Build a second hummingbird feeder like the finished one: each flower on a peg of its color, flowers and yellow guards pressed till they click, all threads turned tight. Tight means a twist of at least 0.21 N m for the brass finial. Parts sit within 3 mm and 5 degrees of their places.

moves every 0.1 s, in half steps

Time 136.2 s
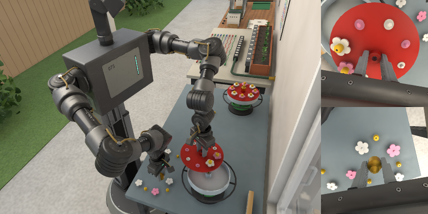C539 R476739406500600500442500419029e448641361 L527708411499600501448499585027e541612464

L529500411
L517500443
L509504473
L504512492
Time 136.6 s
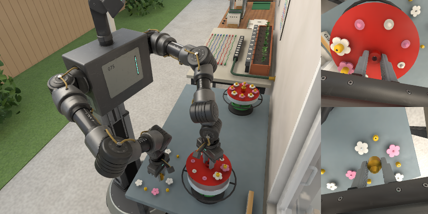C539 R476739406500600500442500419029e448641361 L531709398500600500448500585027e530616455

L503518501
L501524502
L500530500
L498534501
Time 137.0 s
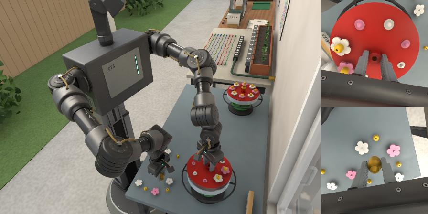C539 R476739406500600500442500419029e448641361 L531713398500600500448500585027e530619455

L498524501
hold
hold
hold
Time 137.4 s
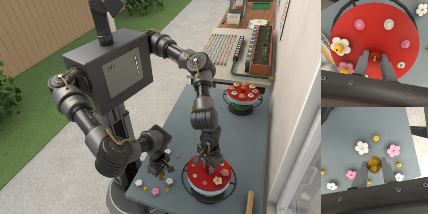C539 R476739406500600500442500419029e448641361 L531717398500600500448500585027e529621454

L500506500
L500512500
L498518501
L500516500
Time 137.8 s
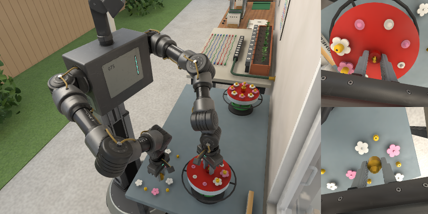C539 R476739406500600500442500419029e448641361 L531719398500600500448500585027e529623454

L500510500500502500500
L500504500500502500515
hold
hold
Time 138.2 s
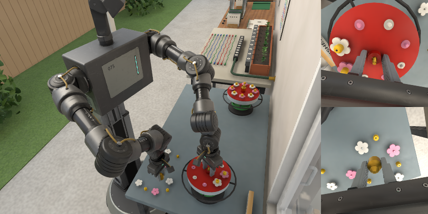C539 R476739406500600500442500419029e448641361 L531721398500600500448500586042e528624454

L500500500
hold
hold
hold
hold
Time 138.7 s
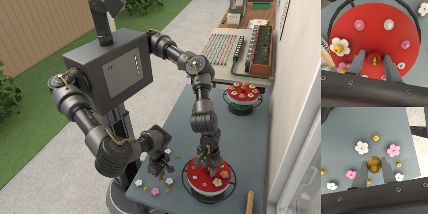C539 R476739406500600500442500419029e448641361 L531721398500600500448500586042e528624454

L500498500
L500486500
L499470503500498500500
L498440505500494500500
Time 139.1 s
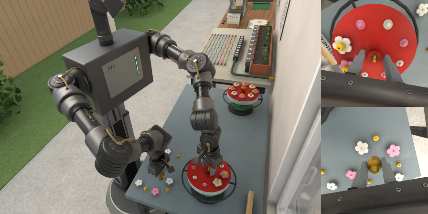C539 R476739406500600500442500419029e448641361 L531717398500600500448500585042e529622454

L494418513500490500500
L475424541500478500500
L455450574500464500497
L439496597500454500500
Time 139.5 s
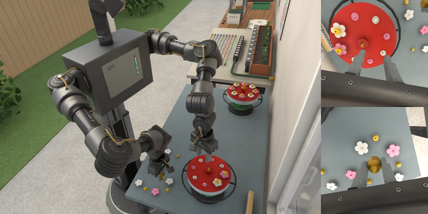C539 R476739406500600500442500419029e448641361 L525704407501600499433501575042e537612461

L435534602503452501500
L433564601503450501496
L436574594501450502493
R499492498 L437584589501448502500
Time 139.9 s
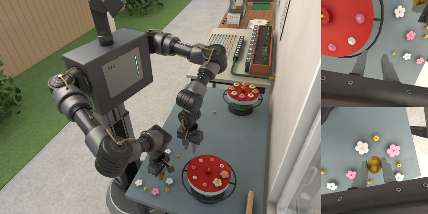C539 R476739406500600500442500419029e448641361 L514714424500600499415501552032e546621469

R500484500 L440588586501450502500
R503468501499490498500 L442594581503450501500
R506456500500474500500 L449596576502450499500e494586513
R523442494500446500500 L459596564500454500500e490584514
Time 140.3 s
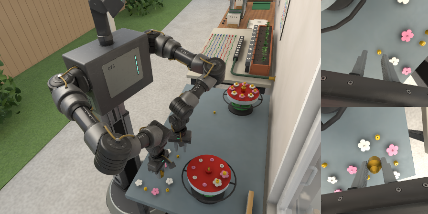C539 R477733406500600500452500412029e449636360 L502735442500600500401500516032e547638473

R543438489500422500500 L470588551500460500500
R563438486500402500500 L482568532500470500500
R576444485500394500500e532432523 L491544516500482500500e494530507
R581450483500392500500e536436529 L498522505e496518506
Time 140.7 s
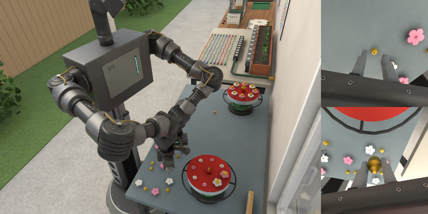C539 R489721403500600500515500401029e454624363 L498747448500600500400500498032e545650475

R582454481499392498500e536440536
R586458479499392498500
R586462479499392498500
R584466480500390500500
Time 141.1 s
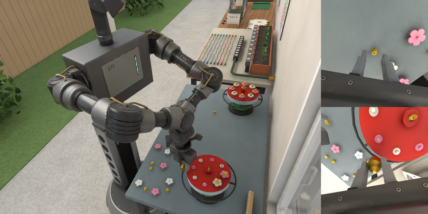C539 R504714400500600500572500430029e461613370 L498748448500600500400500498032e545651476

R579470482500392500500
R569476485499400498500
R555480488499412498500
R537488491499436498500
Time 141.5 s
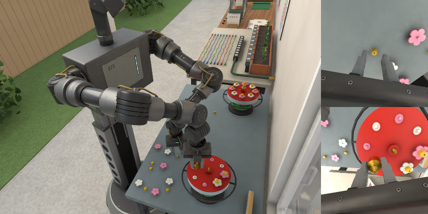C539 R519709397500600500600500497029e468607380 L498748448500600500400500498032e545651476

R523492494500464500500
R509496497500486500500
hold
L500500500
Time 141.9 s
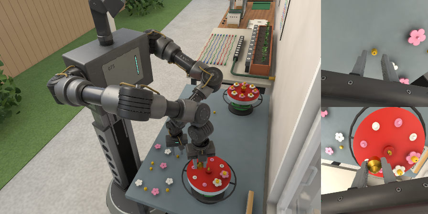C539 R521708396500600500600500508029e469606382 L498748448500600500400500498032e545651476

hold
hold
R518502504500498500500 L501510502
R538506505 L499522503500500500494
R550508509 L499532503
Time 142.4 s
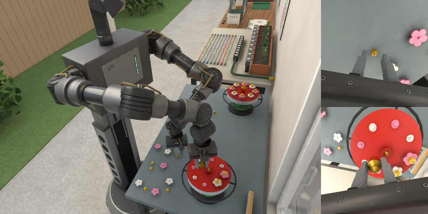C539 R524709396500600500600500509029e471608385 L498750448500600500400500498032e544653476

R548508508 L501532502
R532510505 L501524502
R511514500 L498510501500500500474
R499518498 L497502499
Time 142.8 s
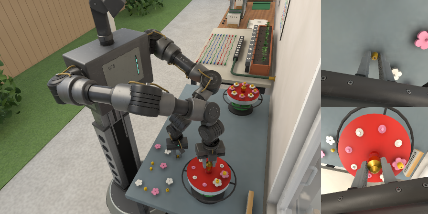C539 R531711398500600500600500508029e475612392 L498755448500600500400500498014e543656477

R497520499
R500522500
R500526500
R500528500
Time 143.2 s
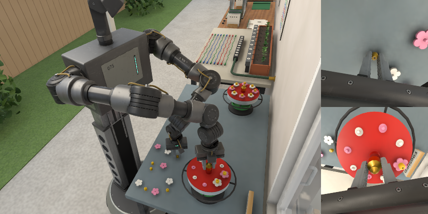C539 R531713397501600500600499508029e476613392 L498754448500600500400500498014e543656477

L504500499
L503490497
L500472500
L483448511
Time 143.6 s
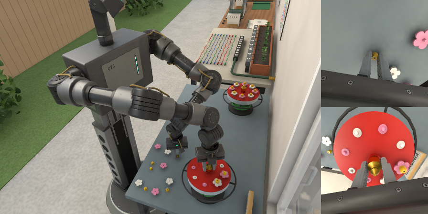C539 R531716398500600500600500509029e476615392 L498752448500600500400500498014e544655477

L460434525
L440448533e483472464
L433476539e465478451
L450504531e467496463
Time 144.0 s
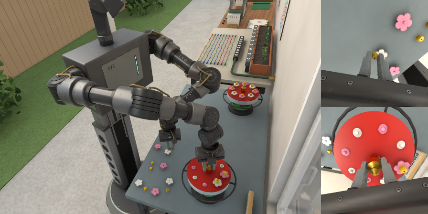C539 R531716398500600500600500509029e476615392 L488743454500600500400500498014e541649471

L472520517e479512484
L491518505500498500500
hold
L500502500
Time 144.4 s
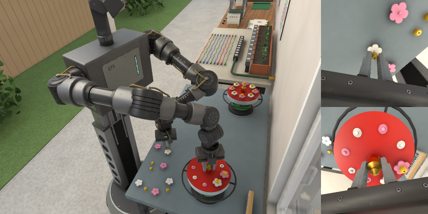C539 R531716398500600500600500509029e476615392 L485745456500600500400500497014e538651469

hold
hold
hold
R497502499500524500500 L500512500
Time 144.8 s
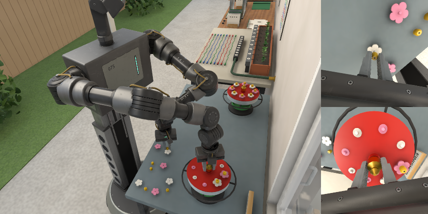C539 R531716398500600500600500509029e476615392 L485745456500600500400500497014e538651469

R497500499501550502500 L499524503
R497500499501584502500 L499526503
R498500501500608500500 L499522503
R498500501500620500500 L500522500
